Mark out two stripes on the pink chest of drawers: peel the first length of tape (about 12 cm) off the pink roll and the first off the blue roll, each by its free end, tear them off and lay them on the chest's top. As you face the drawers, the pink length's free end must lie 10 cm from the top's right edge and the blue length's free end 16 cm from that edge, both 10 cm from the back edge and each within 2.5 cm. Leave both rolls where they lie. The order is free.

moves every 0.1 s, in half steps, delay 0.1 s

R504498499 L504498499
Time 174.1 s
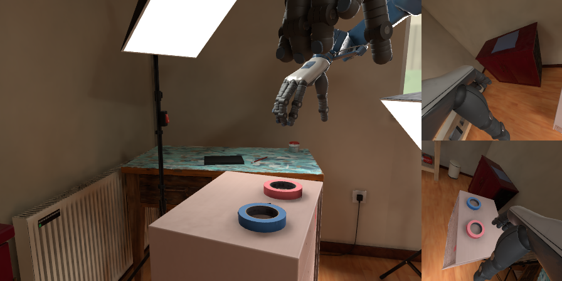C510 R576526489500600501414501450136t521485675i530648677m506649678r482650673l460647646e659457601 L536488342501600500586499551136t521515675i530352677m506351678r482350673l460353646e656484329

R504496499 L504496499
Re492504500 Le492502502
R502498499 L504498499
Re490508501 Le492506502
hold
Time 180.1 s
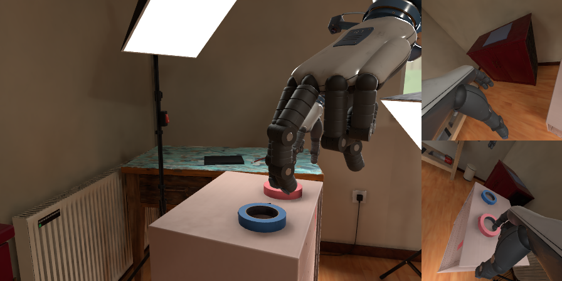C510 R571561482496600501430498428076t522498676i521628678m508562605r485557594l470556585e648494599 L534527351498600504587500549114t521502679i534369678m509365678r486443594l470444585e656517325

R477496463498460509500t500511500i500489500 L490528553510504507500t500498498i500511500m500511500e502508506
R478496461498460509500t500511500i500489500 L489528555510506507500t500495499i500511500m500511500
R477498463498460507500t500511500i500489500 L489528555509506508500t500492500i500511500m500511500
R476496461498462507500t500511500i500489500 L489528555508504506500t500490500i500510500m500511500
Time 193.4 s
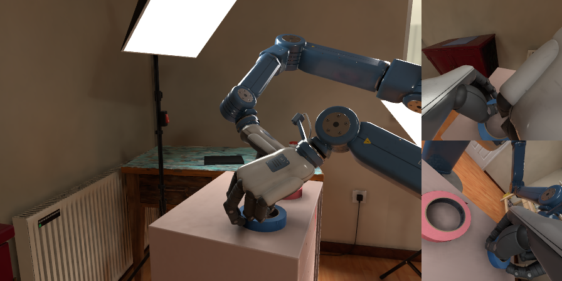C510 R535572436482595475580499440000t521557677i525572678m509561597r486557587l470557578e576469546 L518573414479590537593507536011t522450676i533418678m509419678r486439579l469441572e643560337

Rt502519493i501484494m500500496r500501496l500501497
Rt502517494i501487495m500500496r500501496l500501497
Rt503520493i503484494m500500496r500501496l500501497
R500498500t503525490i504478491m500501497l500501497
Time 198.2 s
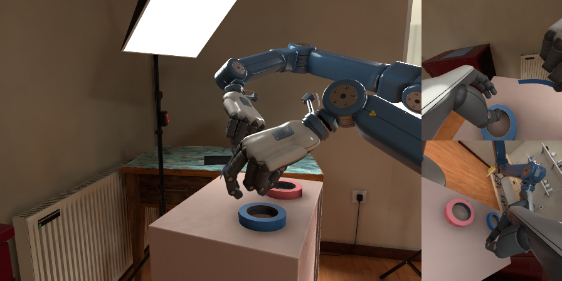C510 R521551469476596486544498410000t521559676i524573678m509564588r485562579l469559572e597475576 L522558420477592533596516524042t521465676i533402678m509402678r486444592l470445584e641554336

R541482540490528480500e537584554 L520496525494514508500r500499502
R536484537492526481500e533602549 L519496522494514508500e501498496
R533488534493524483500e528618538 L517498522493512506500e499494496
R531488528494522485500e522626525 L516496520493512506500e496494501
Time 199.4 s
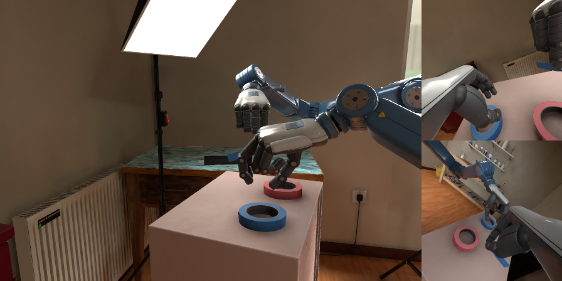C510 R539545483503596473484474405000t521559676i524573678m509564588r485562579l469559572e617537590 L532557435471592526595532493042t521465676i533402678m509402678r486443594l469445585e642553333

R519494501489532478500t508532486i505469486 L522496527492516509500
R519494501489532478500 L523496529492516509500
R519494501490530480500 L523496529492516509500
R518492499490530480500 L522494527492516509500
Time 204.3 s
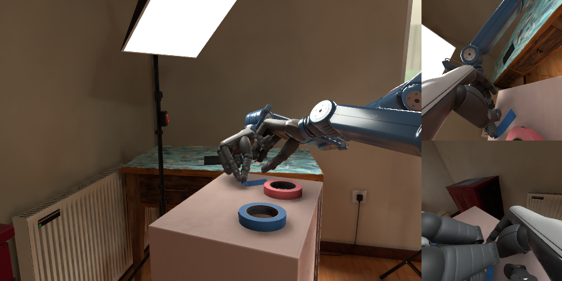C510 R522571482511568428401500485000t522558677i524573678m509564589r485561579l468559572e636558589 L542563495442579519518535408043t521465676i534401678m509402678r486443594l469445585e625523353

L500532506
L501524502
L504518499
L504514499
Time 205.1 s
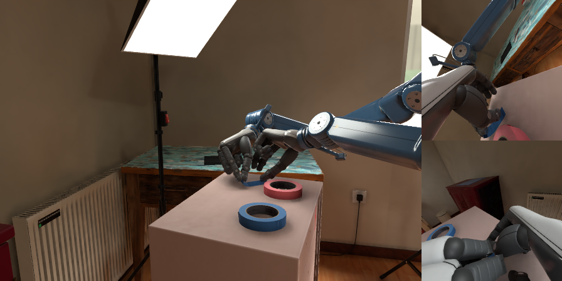C510 R522571482511568428401500485000t522558677i524573678m509564589r485561579l468559572e636558589 L542571495442579519518535408041t520464676i534401678m509402678r486443594l469445585e625529354

L502508499t502502501
hold
Lt504503501
Lt504504501
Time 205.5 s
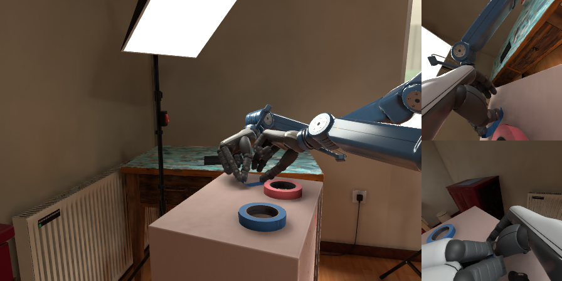C510 R522571482511568428401500485000t523558677i524573679m509564589r485561579l468559572e636558589 L542572495442579518518535408040t519463676i534401678m509402678r486443594l469445585e626529355

Lt505504501
Rt503509497i501493498
Rt499500500i500501500l500500501 Lt506505501
R501496498t500499500l500500501
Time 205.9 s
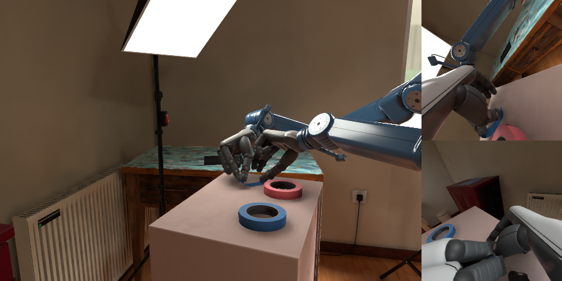C510 R522571482511568428401500485000t523557677i524574679m509564589r485561579l468559572e636558589 L542572495442579518518535408041t520464677i534401678m509402678r486443594l469445585e625529355

Rl501500500
Rt501500500i500502501l501500500 Lt505505501
Rt501500500 Lt506505501
Rt501497499i498512502m500500501r500500501
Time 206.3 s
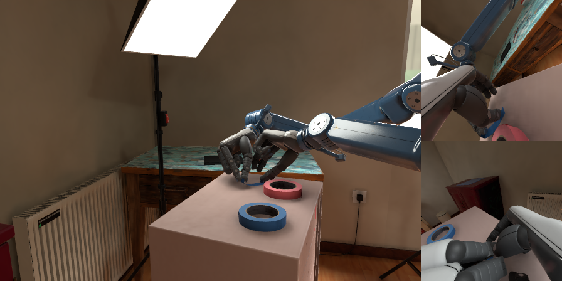C510 R522571482511568428401500485000t522555677i524575679m509564589r485561579l468559572e636558589 L542572495442579518518535408041t521464677i534401678m509402678r486443594l469445585e625529355

R502498499t500492499i498512499m500499507r500499502l500500504
Rt499490500i497520499m500498510r500497508l501497507
Rt499489500i498512497m500499506r501495508l502496507
Rt499489500i499508499m500497506r500498509l502498507
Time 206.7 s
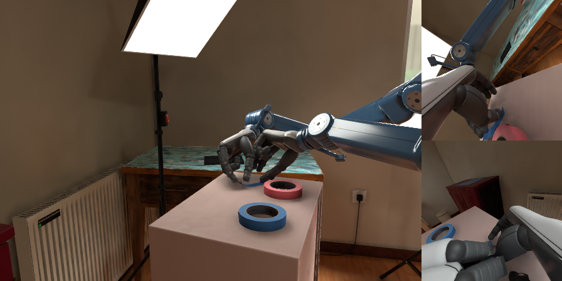C510 R522571482511568428401500485011t522545677i521593678m509562597r486558586l469556578e636558589 L541572495442579518518535408042t521464677i534401678m509402678r486443594l469445585e625529355

Rt500489500i500504500m500498505r500499506l501501504
Rt500491500i500504501m500499505r500501505l501500502 Lt506506501
Rt500493500m500500503r500500503l500500502 Lr499499500
Rt500495500m500501502r500500502
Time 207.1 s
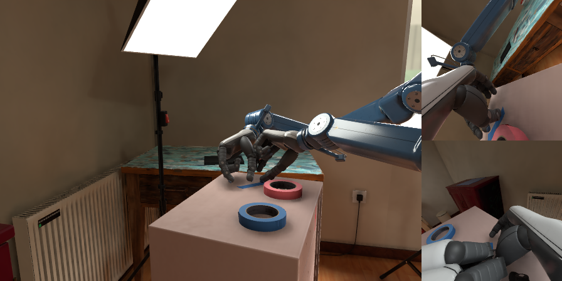C510 R522571482512568428401501485023t521535676i521598678m509560603r486557592l470556583e636558589 L542571496441579519518535408042t521465677i534401678m509402678r486443594l469445585e625529355

Rt500496500m500501502l500500502
Rr500500501
R502494499m499501502 Lt506505501
R499494498 Lr500500501
R498492499
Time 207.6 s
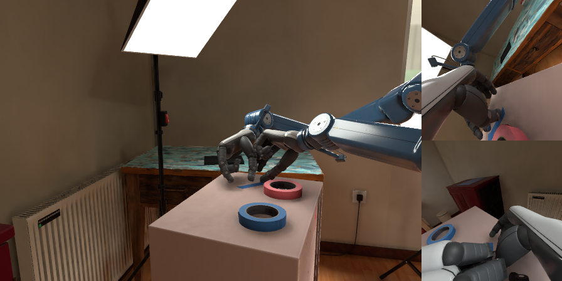C510 R522571481512568428401501484027t521532676i522598678m509561605r486557594l469556585e635558589 L542571496441579519518535408042t521465677i534401678m509402678r485443594l469445585e626529354

R497494497 Lt506505501
R497494497t501500500
R490486493
R476472488t501501500
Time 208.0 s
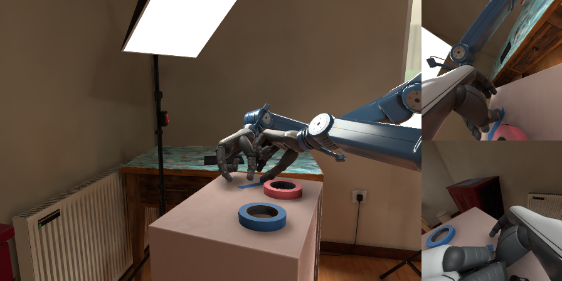C510 R520570481511568428401500485027t521531676i522598678m509561605r486557594l469556585e634557589 L542571495441579519518535408042t521465677i534401678m509402678r486443594l469445585e626529354

R459454481504500501500t500502500 L495506497
R441442469511500503500t500503500 L481506491
R441444469514500504500 L473506487
R456462477514502504500 L476508488
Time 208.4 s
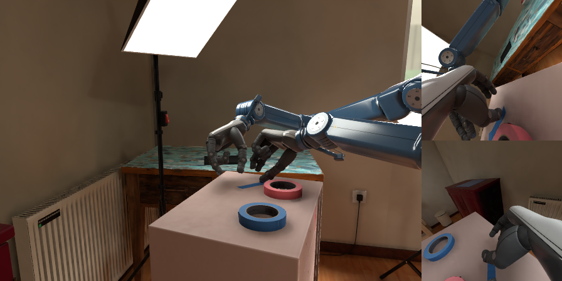C510 R510561476512572432401500484025t522534676i522598678m509561605r486557594l469556585e619542589 L539571494442579518518535408041t525464676i534401678m509402678r486443594l469445585e625527355

R475478486511502503500 L485508492t501507501
R483484490509502504500 L488508493
R482484489509502504500 L486508494t499508501
R480484487511502503500 L483510492t497509501
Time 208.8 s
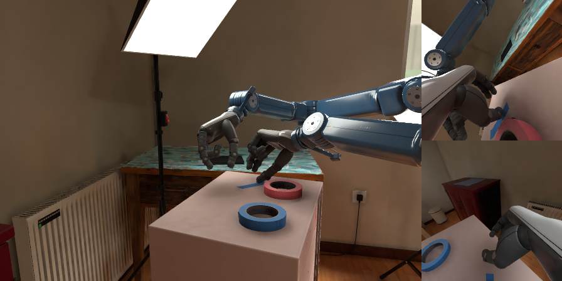C510 R505557474510577437401500484024t522534676i522598678m509561605r486557594l469556585e612529589 L537571494442580518519535408040t528463676i534401678m509402678r486443594l469445585e625525355

R480484487511500503500e468386499 L483510490t494509501
R480484489509500502500e471360494 L480512489t492509502e501512504
R481484491509502502500 L476512488t489510502e502516506
R478482488511502503500 L474512489t489510502e502514506
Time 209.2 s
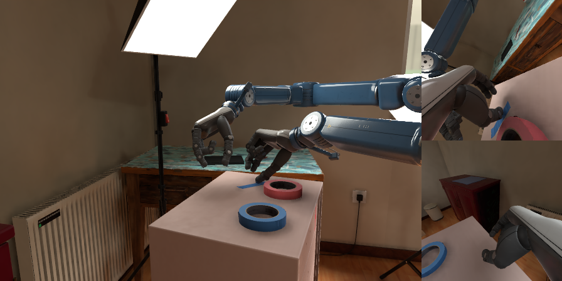C510 R500555472510582443401501484024t522534676i522598678m509561605r486557594l469556585e606503588 L534572492443580518519534408043t520465677i534401678m509402678r486443594l469445585e625525355

R479482485513502502500 L483504492e502514506
R480478481513500502500e465384452 L487502491t500507501
R480480483511500503500e470412455 L482506489t499506501
R477482484512500505500e470426453 L478508488
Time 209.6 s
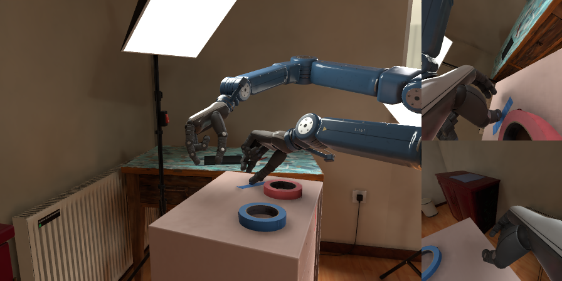C510 R495552469508586450401501484024t522534676i522598678m509561605r486557594l469556585e600479580 L532571492442580518519535408044t523467677i534401678m509402678r486443594l469445585e625526356

R472482483514502504500e468434449 L466508485
R471480479513502502500e468440447 L453510480t493506500e496496514
R481486485511500501500 L450510479e498510515
L461504482t501504500e500510513
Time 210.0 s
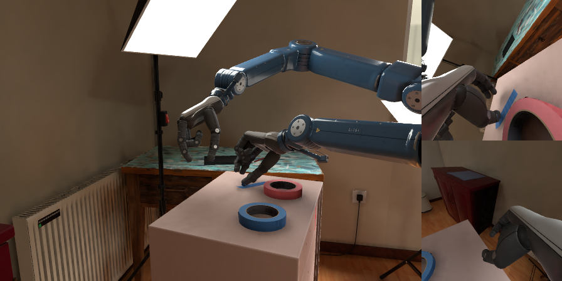C510 R489549466507590458401501484024t522534676i522598678m509561605r486557594l469556585e595468570 L524572488443580518519534408044t517467677i534401678m509402678r486443594l469445585e624524357

L476504488t501504500
R505496503 Lt501504501
L494506495
hold
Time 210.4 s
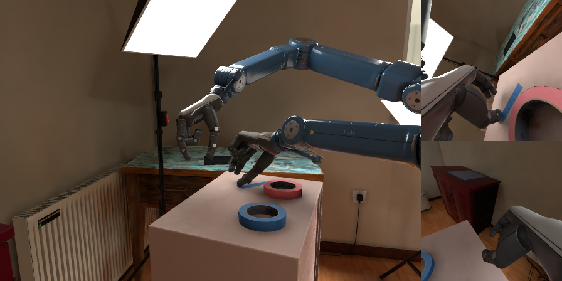C510 R489548467507591458401500485024t522534676i522598678m509561605r486557594l469556585e595468570 L521571487442580518519535408044t522467676i534401678m509402678r486443594l469445585e624524358

Lt497503501
L497508497
hold
L498506499t497503501
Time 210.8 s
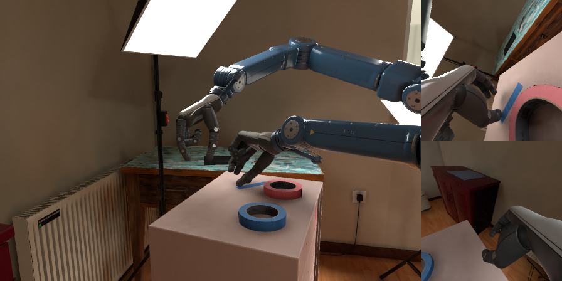C510 R489549467507591458401500485024t522534676i522598678m509561605r486557594l469556585e595468570 L521572487442580518519535408043t518466677i534401678m509402678r486443594l469445585e624524358

L502492499
L504478499t502503501
L508462500t502502500
L514450504t502498499
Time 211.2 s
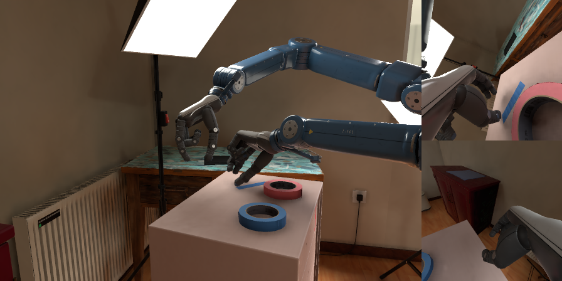C510 R489549467507591458401500485024t522534676i522598678m509561605r486557594l469556585e595468571 L520568487442579519518535408046t519469678i534401678m509402678r486443594l469445585e624523357

L518438505t502497499
L521430507
L523430508e496446499
L524440510e495446504
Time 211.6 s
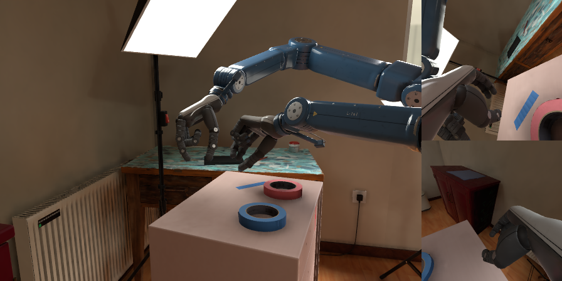C510 R489549467507591458401500485024t522534676i522598678m509561605r486557594l469556585e595468571 L524556488442579519518535408043t521466677i534401678m509402678r486443594l469445585e623515356

L516462506e497466505
L509484502
L504498499t500499500
hold
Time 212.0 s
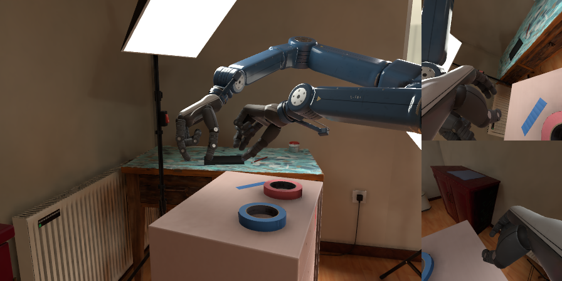C510 R489549467507591458401500485024t522534676i522598678m509561605r486557594l469556585e595467570 L525551489442579519518535408043t521466677i534401678m509402678r486443594l469445585e623511356

hold
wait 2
R506496500 L504496501
hold
hold
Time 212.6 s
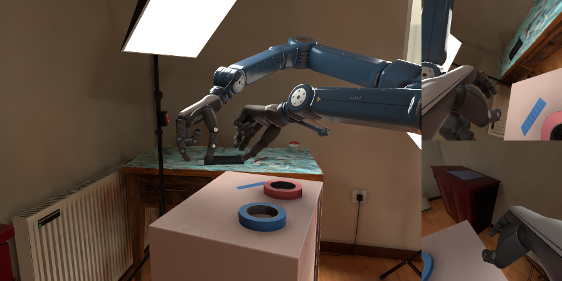C510 R489549467507591458401500485024t522534676i522598678m509561605r486557594l469556585e595467571 L526551489442579519518535408042t521465677i534401678m509402678r486443594l469445585e623511356

R504496499
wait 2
Rt499499500i500502500m500501501
Rt499489503i501515503m499502516
Rt500473503i503531503m498514545
R504496499t500458500i508541500m498553566
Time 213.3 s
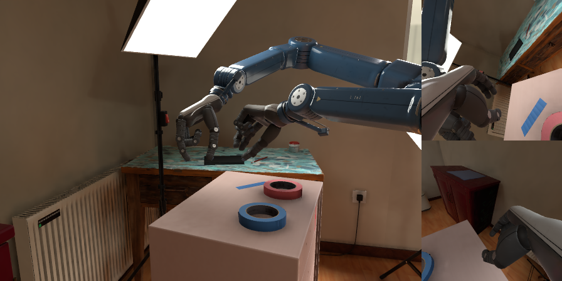C510 R489549467507591458401500485036t521528678i522608680m508561615r486557594l469556585e595467571 L526551490442579519518535408042t521465677i534401678m509402678r486443594l469445585e623511356

Rt501466497i507529497m499582553
Rt500476496i509519496m502571525
Rm503534503
Ri503504499m502512499
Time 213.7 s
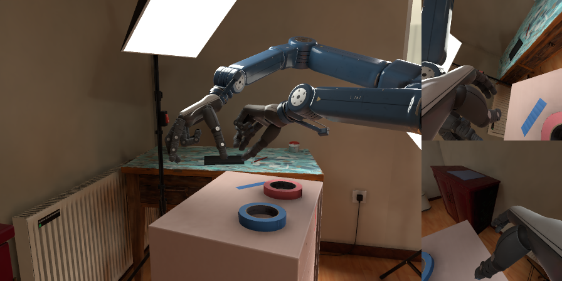C510 R489549467507591458401500485136t521487676i532646678m508643678r486557594l469556585e595467571 L526551490442579519518535408042t521465677i534401678m509402678r486443594l469445585e623511356

hold
Lt500502500i500498501m500501500
Lt500512502i498486503m499510495
Lt500529503i495471503m498531468
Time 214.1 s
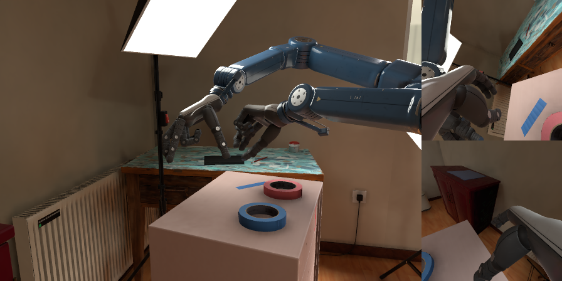C510 R489549467507591458401500485136t521485675i534649677m509649678r486557594l469556585e595467571 L526551490442579519518535408044t521466677i534400678m509403678r486443594l469445585e623511356

Lt501540500i491461499m499533445
Lt501532498i494469497m498521444
Lt500523496i495479496m500508466
Li497491497m501502488
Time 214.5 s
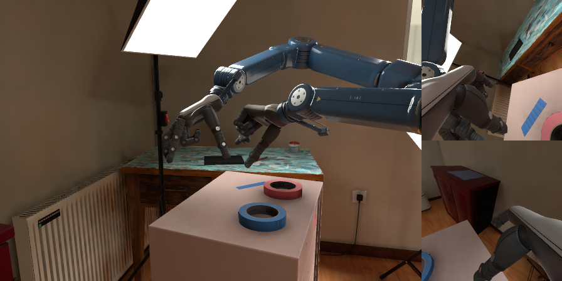C510 R489549467507591458401500485136t521484675i534649677m509649678r486557594l469556585e595467571 L526551489442579519518535408089t522507678i526357679m507438618r486443594l469445585e623511356

Li496496498m501501492
Lm501499493
hold
Lt500501500
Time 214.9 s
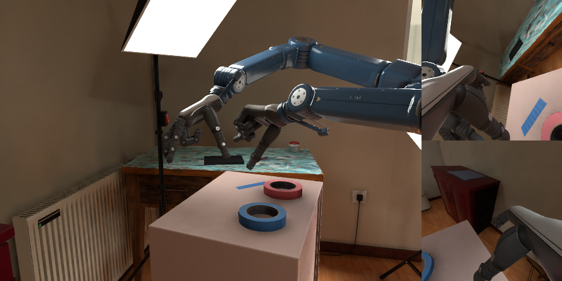C510 R489549467507591458401500485136t521484675i534649677m509649678r486557594l469556585e595467571 L526551489442579519518535408097t521515675i522356678m508438606r486443594l469445585e623511356

hold
R506496500501498502500t500507501i500497501m500496500 L508498498500502500500t500492501i499502500
R515498502501494502500t500511501i500494501m500493500 L512498492498506501500t500488501i499506500
R524498503501488502500t500513501i500491501m500490500 L515498487496510499500t500486501i499508500
R530498504501484502500t500511500i500490500m500489500 L520498484493516498500t500488500i500508499
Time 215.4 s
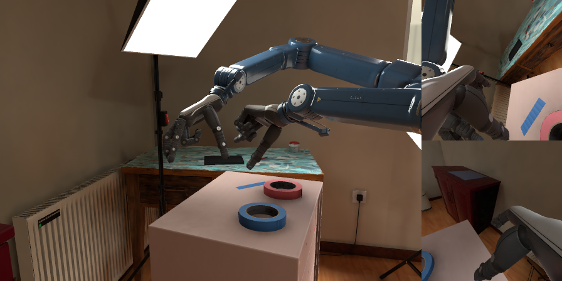C510 R491549467507591459402500482129t521493676i533643678m509644678r486557594l469556585e596469573 L527551489442579519516534407085t521506676i521362679m508438605r486443594l469445585e623509354

R535498506501480502500t500511500i500490499m500489500 L524498481493518498500t500489500i500509499
R542500509501476502500t500511500i500490499m500489500 L526500474493522498500t500489500i500510500
R546500507499474502500t500511500i500490500m500489500 L529502471491524496500t500489500i500510500
R548500507499472502500t500511500i500490500m500489500 L531500472491526496500t500489500i500510500e502522491
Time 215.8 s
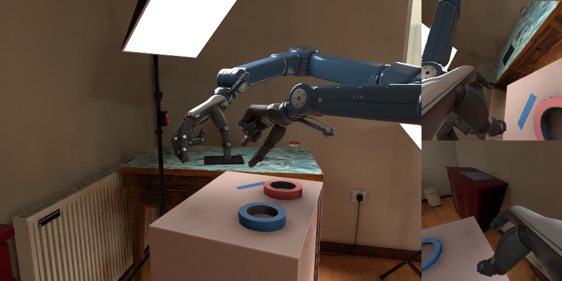C510 R498549468511591461405498468101t521507677i533630678m509630678r486557594l469556585e600480580 L531552484446581523504529405065t521492676i521374678m508438605r486443594l469445585e625509349

R548502509501472502500t500511500i500489500m500489500 L532500474490524495500t500489500i500511500e504528493
R548500509501472502500t500510500i500489500m500489500 L529500471490524495500t500490500i500511500e503524495
R550498506501472502500t500510500i500489500m500489500 L530498473490526495500t500490500i500511500e503512497
R552502508502472501500t500509500i500490500m500489500 L531500472489526497500t500491500i500511500e501500498
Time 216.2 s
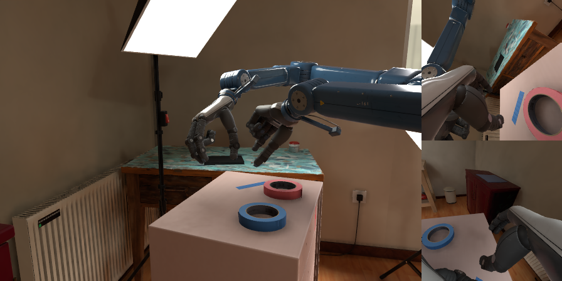C510 R507550470516592463413495450074t521520677i533616678m509615678r486557594l469556585e603493585 L537552479451583526488523403045t521479676i521388678m508438605r486443594l469445585e626511346

R550500508502472501500t500509500i500489500m500489500 L530498473491526496500t500491500i500511500e499500502
R550502508502472501500t500508500i500489500m500489500 L530502473490526495500t500491500i500505500e499504504
R548500507500470500500t500499500i500499500m500499500 L528500473490526495500t500498500i500505500e498490507
R550502508500470500500t501509498i500496499m500495499r500500498l501500498 L530502473488524495500t500497500i500504500e498484507
